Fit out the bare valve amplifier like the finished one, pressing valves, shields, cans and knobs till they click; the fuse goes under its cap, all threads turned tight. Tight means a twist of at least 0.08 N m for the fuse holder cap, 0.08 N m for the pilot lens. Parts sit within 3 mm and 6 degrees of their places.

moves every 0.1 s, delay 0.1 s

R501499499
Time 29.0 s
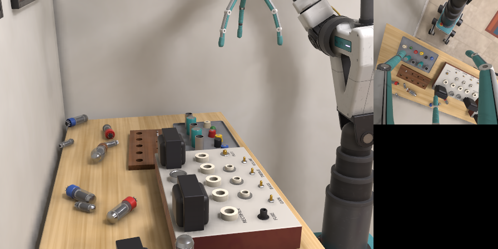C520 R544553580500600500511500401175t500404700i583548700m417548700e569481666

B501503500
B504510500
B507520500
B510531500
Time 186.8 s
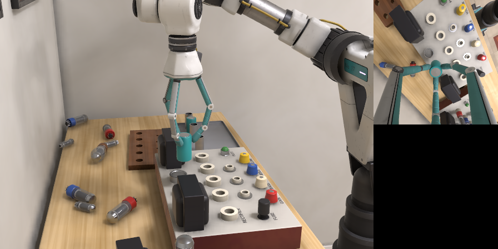C520 R499595489500600501561500421029t500479699i518511699m482511699e520514574

R500521490
hold
hold
hold
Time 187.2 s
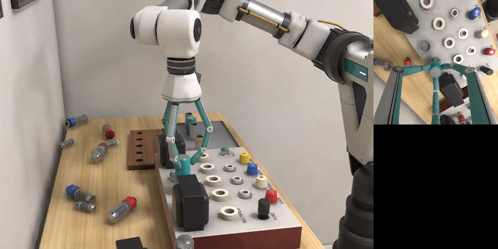C520 R498604483500600500561500420029t500479699i518511699m482511699e517518569

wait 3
R502499500t500512497i482490494m518491494
hold
hold
R501499499
hold
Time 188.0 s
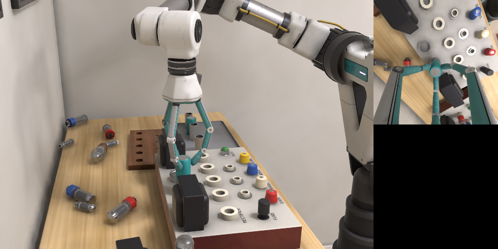C520 R499604483500600500561500420030t500479699i518511699m482511699e517518569

hold
R501503499
R500507500499501500500
R500510500
R500511500
R501510499
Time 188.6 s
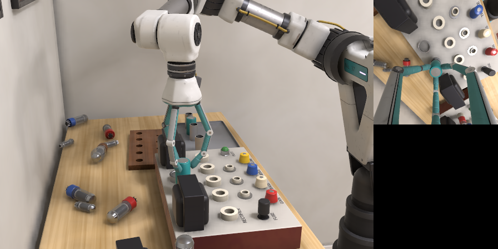C520 R498606483500600499560500420030t500479699i518511699m482511699e517519570

R501509499
R502509499
R502509499
R501507499
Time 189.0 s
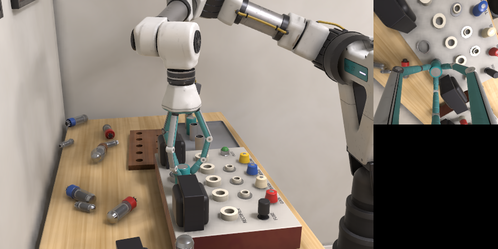C520 R498610483500600499560499420030t500479699i518511699m482511699e516521570

R501503499
hold
hold
R501503499t500524491i467481485m532481485
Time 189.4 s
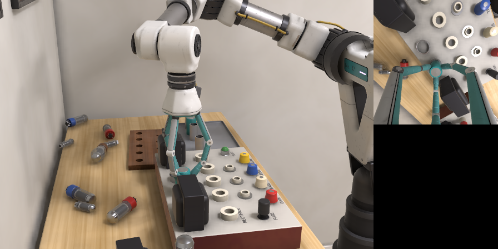C520 R498612483500600499560499420029t500479699i518511699m482511699e515522570

R501505499t500541482i449470469m551471470
R501508499t500548476i440465459m559466460
R501512499m559465460
R501515499i441464459m559465459
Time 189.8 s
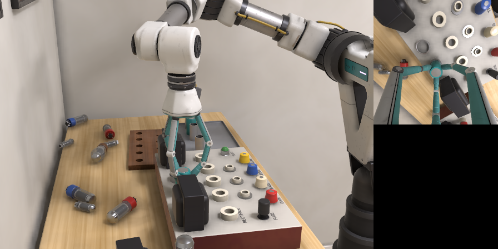C520 R498613483500600499560499420027t500481697i517512699m483512698e515522570

R501518500t500546477m558464460
R500519500i442465461
R500520500
hold
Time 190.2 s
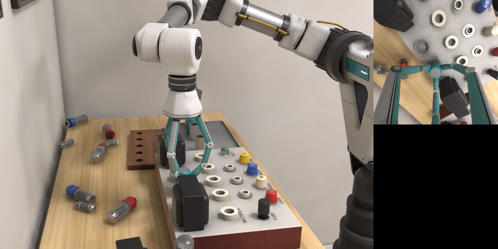C520 R499613483500600498560499420027t500480696i517511697m484510697e515523570

R500519500
hold
hold
R500511500
R500506501
